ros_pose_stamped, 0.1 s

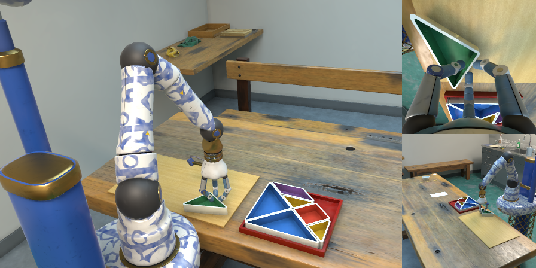R 401 -11 46, -2 2 -100, 86 -50 -3, 18, tips 0 -17 147, 15 8 147, -15 9 147. Base. Camera -468 -534 790, 75 48 -44, 50 -86 -9
pose: {position: {x: 0.4013, y: -0.0108, z: 0.0463}, orientation: {x: -0.866, y: -0.499, z: 0.006, w: 0.013}}
gripper: {position: 0.0181}
thumb: {thumb_x: 0.0000, thumb_y: -0.0168, thumb_z: 0.1465}
index: {index_x: 0.0147, index_y: 0.0083, index_z: 0.1471}
middle: {middle_x: -0.0152, middle_y: 0.0085, middle_z: 0.1471}
base: {forward: 0.0000, left: 0.0000, turn_left: 0.000}

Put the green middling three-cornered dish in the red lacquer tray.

pose: {position: {x: 0.4006, y: -0.0114, z: 0.0411}, orientation: {x: -0.866, y: -0.499, z: 0.005, w: 0.013}}
gripper: {position: 0.0102}
thumb: {thumb_x: 0.0000, thumb_y: -0.0118, thumb_z: 0.1465}
index: {index_x: 0.0137, index_y: 0.0083, index_z: 0.1461}
middle: {middle_x: -0.0092, middle_y: 0.0055, middle_z: 0.1461}
base: {forward: 0.0000, left: 0.0002, turn_left: 0.000}
